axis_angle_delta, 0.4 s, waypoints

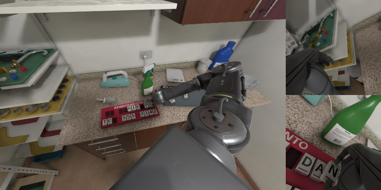R 386 -391 959, 0 0 -100, 78 -62 0, 23, tips 14 15 91, 14 63 92, 5 38 53, -8 34 48, -18 34 44. L 547 164 1296, 0 0 -100, -100 0 0, 81, tips 13 10 103, 18 -89 104, 3 -90 105, -11 -90 102, -24 -88 86. Base. Head -41 48. Camera 112 -53 1524, 50 -44 -75, -66 -75 0

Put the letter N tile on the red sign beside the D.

right position: 4.2 6.6 -1.2; rotation: 0.01 0.00 1.00 10.2; gripper: 0.7; thumb: 0.1 1.6 -0.5; index: 0.2 -1.5 -0.6; middle: 0.0 0.0 0.0; ring: 0.0 0.0 0.0; little: 0.0 0.0 0.0
left position: 0.0 0.0 0.0
base: 0.0 0.0 0.0
head: 0.2 0.0
